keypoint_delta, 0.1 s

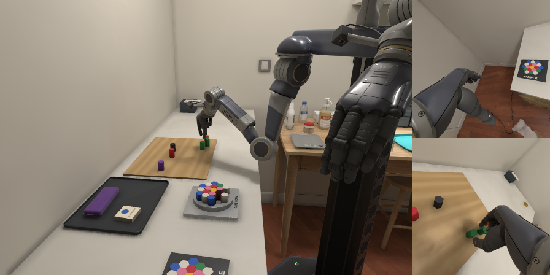R -21 436 1231, 0 100 -1, -36 1 93, 17, tips 15 24 125, 15 69 126, 7 43 74, -10 40 66, -21 40 59. L 213 169 374, 0 100 0, 79 0 62, 96, tips 15 12 123, 21 -106 124, 4 -106 125, -13 -107 122, -28 -104 102. Base. Camera 522, 0 34 94, 100 1 0

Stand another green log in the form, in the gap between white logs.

R499507501499501507503500499t500500500i500500500m500500500r500500499l499500500 L500500500 B500500500
